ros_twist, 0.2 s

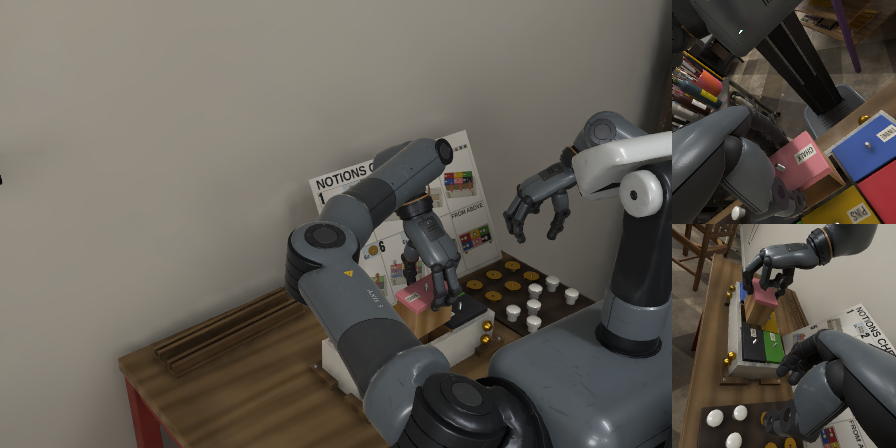R 496 -351 209, 0 2 -100, 48 88 2, 43, tips 17 17 124, 26 77 125, 6 77 124, -13 40 67. L 498 -95 174, 9 -5 -99, 99 10 9, 52, tips 17 -12 124, 27 -81 125, 6 -81 124, -13 -41 59. Base. Camera -333 623 936, 73 -47 -50, -54 -84 0

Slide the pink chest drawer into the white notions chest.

right_twist: {linear: {x: 0.000, y: -0.003, z: 0.000}, angular: {x: 0.00, y: 0.00, z: 0.00}}
right_gripper: {position: 0.043}
right_thumb: {thumb_x: 0.000, thumb_y: 0.000, thumb_z: 0.000}
right_index: {index_x: 0.000, index_y: 0.000, index_z: 0.000}
right_middle: {middle_x: 0.000, middle_y: 0.000, middle_z: 0.000}
right_ring: {ring_x: 0.000, ring_y: 0.000, ring_z: 0.000}
left_twist: {linear: {x: -0.003, y: -0.001, z: -0.026}, angular: {x: 0.03, y: 0.01, z: 0.00}}
left_gripper: {position: 0.037}
left_thumb: {thumb_x: 0.000, thumb_y: 0.000, thumb_z: 0.000}
left_index: {index_x: 0.000, index_y: 0.000, index_z: 0.000}
left_middle: {middle_x: 0.000, middle_y: 0.000, middle_z: 0.000}
left_ring: {ring_x: 0.000, ring_y: 0.000, ring_z: 0.000}
cmd_vel: {linear: {x: 0.000, y: 0.000}, angular: {z: 0.00}}
